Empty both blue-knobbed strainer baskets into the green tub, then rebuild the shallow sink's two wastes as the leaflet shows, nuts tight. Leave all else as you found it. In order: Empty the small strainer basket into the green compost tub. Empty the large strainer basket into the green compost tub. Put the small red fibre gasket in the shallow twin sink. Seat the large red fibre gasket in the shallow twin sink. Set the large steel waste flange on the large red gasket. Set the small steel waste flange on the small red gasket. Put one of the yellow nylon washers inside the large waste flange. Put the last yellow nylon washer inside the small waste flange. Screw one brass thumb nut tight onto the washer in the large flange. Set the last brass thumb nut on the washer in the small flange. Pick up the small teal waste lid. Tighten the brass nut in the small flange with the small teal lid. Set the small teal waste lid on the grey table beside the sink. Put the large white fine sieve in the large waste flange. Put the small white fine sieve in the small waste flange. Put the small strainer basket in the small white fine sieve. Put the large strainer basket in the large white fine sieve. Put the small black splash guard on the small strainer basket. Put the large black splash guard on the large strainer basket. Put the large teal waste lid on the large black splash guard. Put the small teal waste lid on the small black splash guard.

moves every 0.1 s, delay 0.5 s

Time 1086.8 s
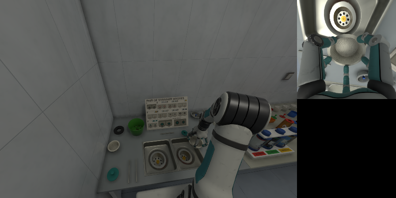C535 R593680365500600500550500586092t500448646i553483646m532544646r467544647l448482647e561545300

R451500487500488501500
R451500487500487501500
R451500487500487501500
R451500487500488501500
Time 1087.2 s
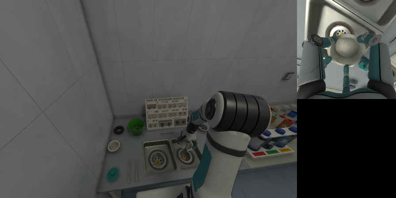C535 R571680359501600500533500595092t500448646i553483646m532544646r467544647l448482647e551541294

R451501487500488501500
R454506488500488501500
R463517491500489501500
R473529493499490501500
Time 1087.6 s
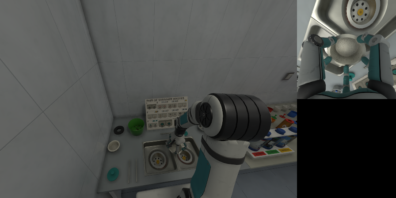C535 R552680354501600500517500599092t500448646i553483646m532544646r467544647l448482647e544539289

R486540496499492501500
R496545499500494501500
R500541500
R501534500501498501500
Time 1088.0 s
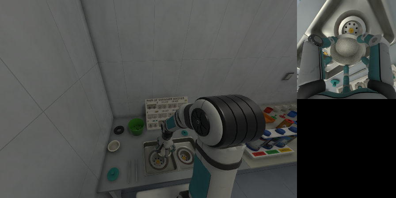C534 R527681348501600500495500600092t500448646i552483646m532544646r467544647l448482647e538538287

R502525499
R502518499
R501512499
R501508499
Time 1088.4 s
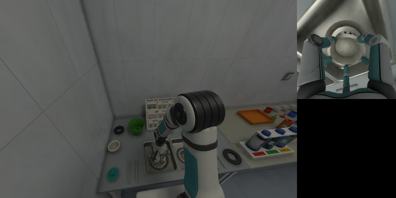C535 R520698346500600499483501598092t500448646i552483646m532544646r467544647l448482647e532544302

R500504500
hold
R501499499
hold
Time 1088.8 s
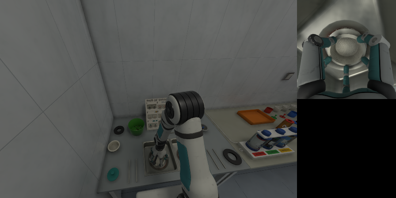C535 R520710346500600500481500598092t500448646i552483646m532544646r467544647l448482647e529552313

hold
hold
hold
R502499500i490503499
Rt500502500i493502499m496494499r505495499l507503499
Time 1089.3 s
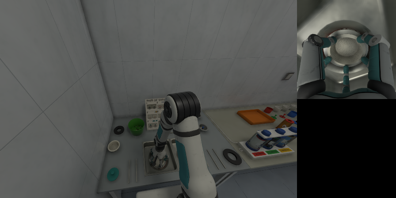C535 R520713346500600500481500598092t500447646i552483646m532544647r467544647l448482647e528553315

Rt500498500i499501500m499499500r502500500l501501500
Rt500495500i502499500m502502500r499503500l497500500
Rt500494500i503499500m502503500r499504500
Rt500496500r498503500l497500500
R501499499
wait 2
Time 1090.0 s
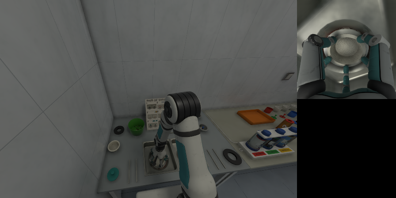C535 R520713347500600500481500598092t500447646i552483646m532544646r467544647l448482647e528553316

hold
hold
hold
R501498499
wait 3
R501495500
R501488499
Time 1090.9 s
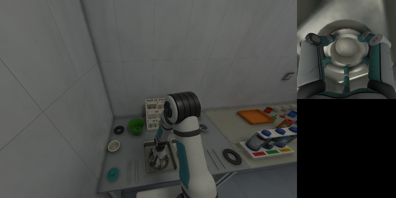C535 R520713346500600500481500598100t500442646i555482646m534547646r466547647l445482647e528553315

R501478499
R499468500500499500500
R492460501500498500500
R483458502500498500500t500502500i498501500m499499500r501499500l502500500
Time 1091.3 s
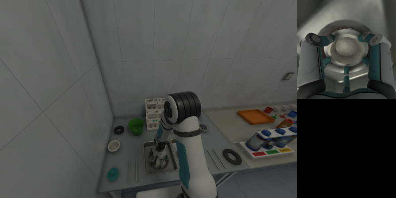C535 R520712346500600500481500598100t500442646i555482646m534547646r466547647l445482647e528553315

R469467504500497500500t500505500i495502500m497496500r503496500l505501500
R458478505499496500500
R452485507499496500500t500505500i495502500m497496500r503496500l505502500
R451488507500497500500t500501500i499500500m500499500r501499500l501501500
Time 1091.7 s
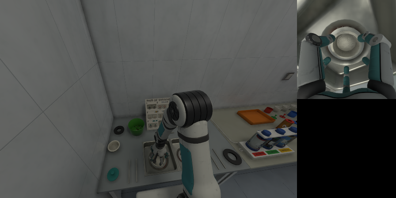C535 R519701347500600500480500598100t500442646i555482646m534547646r466547647l445482647e530547307

R450489507500497501500t500504499i494502499m496495499r504495499l506502499
R451490507500496501500t500501500i499500500m499499500r501499500l501500500
R451490507500496501500t500501500i498501500m499499500r501499500l502500500
R451489507500496501500t500505500i494502499m497495499r504495499l506502499
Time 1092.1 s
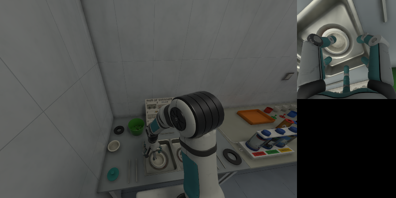C534 R504688349500600500475500597092t500446646i551483647m532544646r468544647l449483647e529542296

R451489506500497501500t500500501i499500500m499499500r501499500l501501500
R451490506500497501500t500500501i501500500m500500501l499500500
R450489507500496501500i503499501r498502501
R451489507500496501500
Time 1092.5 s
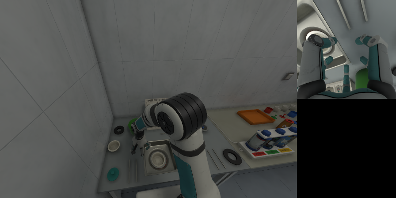C535 R482684352501600500470500595085t500449646i548484646m529541646r470541646l452485646e520544296

R452489506500496501500
R455490506500497501500
R462493505500498501500
R471496504501498500500
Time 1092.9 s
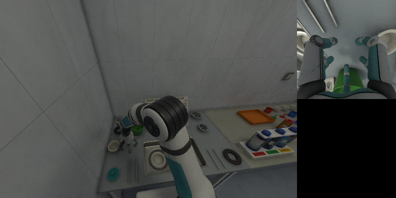C535 R462680355500600500466500594082t500450647i546485646m528539646r472539646l454485646e511548298

R484501502
R494506500500499501500
R499504500
hold
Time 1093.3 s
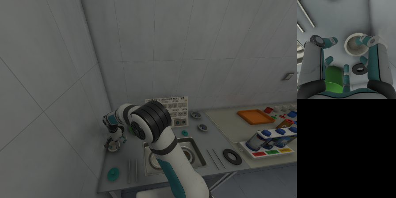C535 R440676358500600499460501592084t500450647i548485647m529540647r471540647l453485646e502554301

hold
hold
hold
hold
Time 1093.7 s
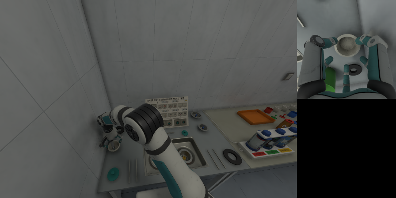C535 R432677360500600500458500591084t500450647i548485647m529540647r471540647l453485646e497559303

hold
R502499499
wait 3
R502504499
R502510500
R501515500
R501517500
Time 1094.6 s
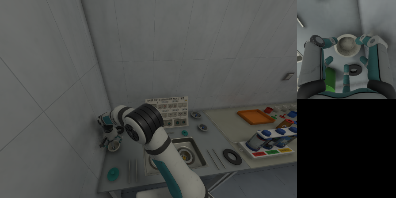C535 R432677360500600500458500591084t500450647i548485647m529540647r471540647l453485646e497559303

R502515499
R501510499
R501505499
hold
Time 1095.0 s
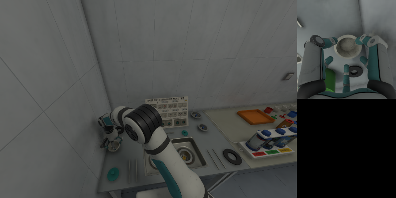C535 R432680360500600500458500591084t500450647i548485647m529540647r471540647l453485646e496560304

hold
hold
Rt500503499i498501500m499498500r501498500l501500500
Rt500506499i495502500m497496500r503496500l504501500
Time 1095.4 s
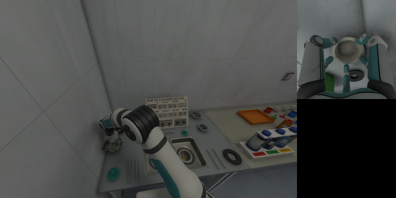C535 R432686360499600500458500591084t500450647i548485647m529540647r471540647l453485646e494562305

Ri492503500
Rt500505500i496502500m497496500r503496500l504501500
Rt500504500i496502500m498496500r503496500l504501500
Rt500499500i496501500m498496500r501500500l504501500
Rm498496500l504501500
